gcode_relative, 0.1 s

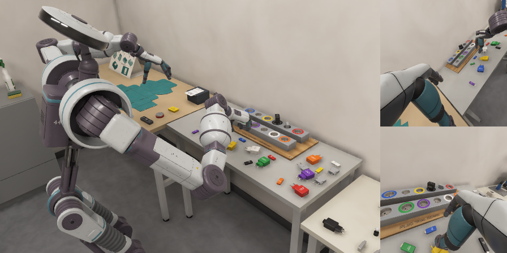R 781 -40 103, 21 29 -94, 81 -58 0, 37, tips 21 18 153, 21 97 155, 8 54 92. L 535 397 326, 0 0 -100, -97 26 0, 119, tips 22 14 152, 30 -130 154, 6 -130 154. Base. Camera -148 -1252 1008, 40 77 -50, 86 -51 -9

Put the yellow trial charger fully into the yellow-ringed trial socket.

T1 G91 G1 X-12.8 Y2.1 Z-6.4 A2.4 B-2.5 C-5.0 S37.1
